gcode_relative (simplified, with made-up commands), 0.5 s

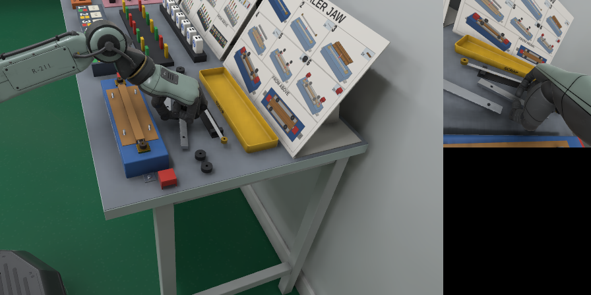R 681 -75 811, 12 2 -99, 87 -48 10, 3, tips 22 39 128, 25 69 131, 8 54 76, -13 51 67. Base. Camera 375 -690 1361, 42 60 -68, 86 -51 7

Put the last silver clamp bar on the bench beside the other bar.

G91 G1 X-0.3 Y-0.1 Z-7.0 A0.0 B0.0 C0.0 S4.4
M100 (thumb) -0.7 -8.7 3.6
M100 (index) -1.3 10.2 4.3
